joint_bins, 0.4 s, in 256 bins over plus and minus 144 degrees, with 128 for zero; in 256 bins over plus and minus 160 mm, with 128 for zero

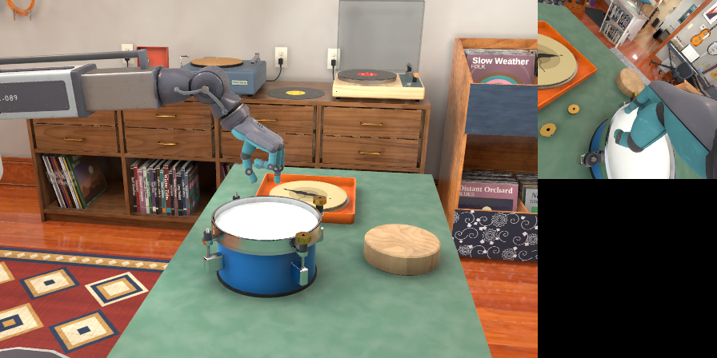R joints 21 94 130 1 -57 -2, 730 -235 171, 0 0 -100, 95 -32 0, 17, tips 15 22 122, 15 72 123, 6 36 86, -9 31 78, -19 32 70. Torso joints 609. Base. Camera 449 -1343 592, 24 91 -35, 97 -25 0

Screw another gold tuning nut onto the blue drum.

122 124 103 129 132 126 48 128 128 128 128 128 128 128 128 128 128 128 128 128 128 128 128 128 128 128
